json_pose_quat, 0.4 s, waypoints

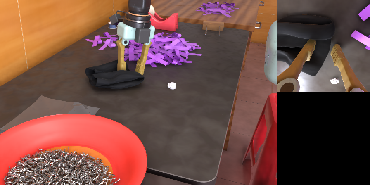R 470 30 679, 8 9 -99, -65 -75 -12, 36. Camera 183 767 1026, 30 -83 -47, -94 -35 2
{"arm": {"position": [0.470, 0.030, 0.679], "rotation": [0.057, -0.935, 0.350, -0.023], "gripper": 0.036}}

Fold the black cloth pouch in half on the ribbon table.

{"arm": {"position": [0.463, 0.020, 0.677], "rotation": [0.057, -0.935, 0.350, -0.021], "gripper": 0.016}}
